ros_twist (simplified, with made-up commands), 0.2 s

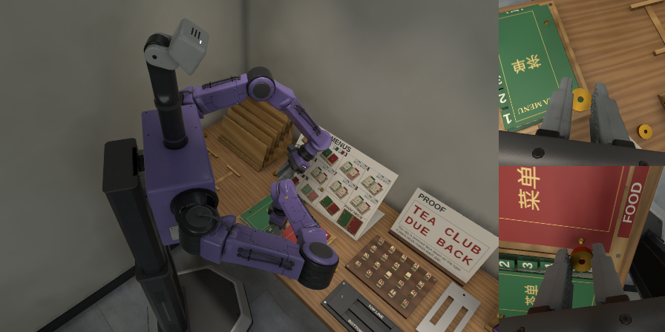R 355 -70 92, 0 0 -100, -70 -71 0, 24. L 426 149 130, -68 -2 -73, 1 100 -4, 22. Base. Camera 67 -757 1177, 17 68 -72, 97 -24 0

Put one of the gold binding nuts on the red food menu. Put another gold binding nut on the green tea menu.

right_twist: {linear: {x: 0.000, y: 0.000, z: 0.000}, angular: {x: 0.00, y: 0.00, z: 0.00}}
right_gripper: {position: 0.016}
left_twist: {linear: {x: -0.024, y: -0.028, z: -0.099}, angular: {x: 0.07, y: 0.06, z: 0.06}}
left_gripper: {position: 0.016}
cmd_vel: {linear: {x: 0.000, y: 0.000}, angular: {z: 0.00}}
